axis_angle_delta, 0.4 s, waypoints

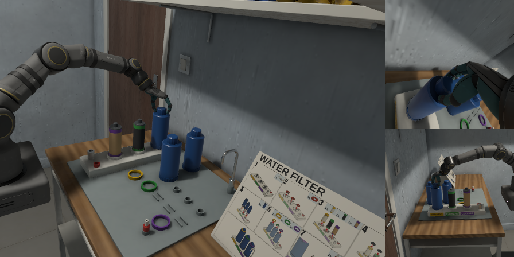R 661 92 223, 17 -3 -98, 61 -78 14, 42, tips 11 14 104, 21 69 106, 6 68 106. Base. Camera 66 -805 608, 61 69 -39, 78 -62 12

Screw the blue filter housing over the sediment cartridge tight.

position: 0.0 0.0 -0.1; rotation: -0.20 0.05 0.98 3.6; gripper: 5.8; thumb: 0.2 -1.1 0.0; index: -0.1 0.3 0.0; middle: 0.0 0.3 0.0
base: 0.0 0.1 0.0
